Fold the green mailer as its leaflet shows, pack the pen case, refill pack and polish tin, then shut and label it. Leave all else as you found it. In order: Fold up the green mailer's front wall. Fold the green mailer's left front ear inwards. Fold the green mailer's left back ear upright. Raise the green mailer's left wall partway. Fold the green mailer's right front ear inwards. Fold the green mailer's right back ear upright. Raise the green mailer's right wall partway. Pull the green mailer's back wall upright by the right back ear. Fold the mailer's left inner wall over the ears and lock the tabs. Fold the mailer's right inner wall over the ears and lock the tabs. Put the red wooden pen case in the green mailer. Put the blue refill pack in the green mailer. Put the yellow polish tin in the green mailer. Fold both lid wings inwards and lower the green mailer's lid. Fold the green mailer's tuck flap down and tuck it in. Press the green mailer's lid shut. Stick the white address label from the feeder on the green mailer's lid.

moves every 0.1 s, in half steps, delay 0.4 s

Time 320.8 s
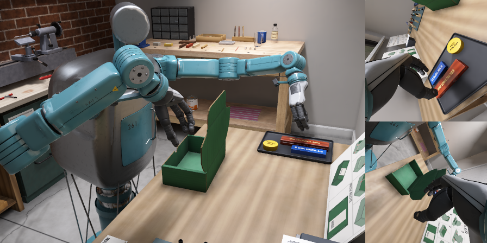C524 R493582428532594488535500594062t515508624i521585625m505585625e412569395 L598615510538591483541500591056t515488624i521418625m504418625e541585585

L501526503
L501514503
L503504503
L502500505
L502500507
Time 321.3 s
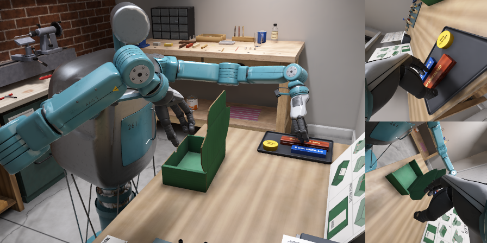C524 R493582428532594488535500594062t515508624i521585625m505585625e412569395 L599627511535593485539500592056t515488624i521418625m504418625e540590583

L502500507
L502500505
L502500501
L499500497
L498506495
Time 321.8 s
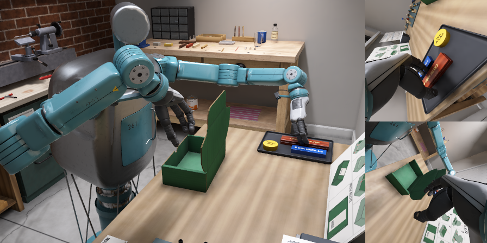C524 R493582428532594488535500594062t515508624i521585625m505585625e412569395 L600629513535593485539500592056t515488624i521417625m504418625e540591583

L498512495
L498516495
L499516497
hold
L500502500
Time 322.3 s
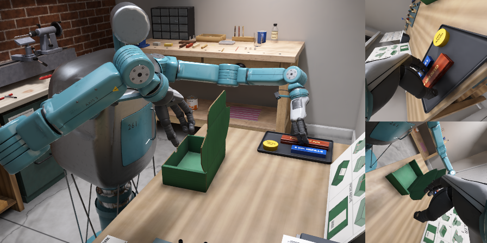C524 R493582428532594488535500594062t515508624i521585625m505585625e412569395 L600629513535593485539500592056t515488624i521417625m504418625e540591583

hold
hold
hold
Li500501500
L499502502
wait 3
Lt500495500i500505500m500505500
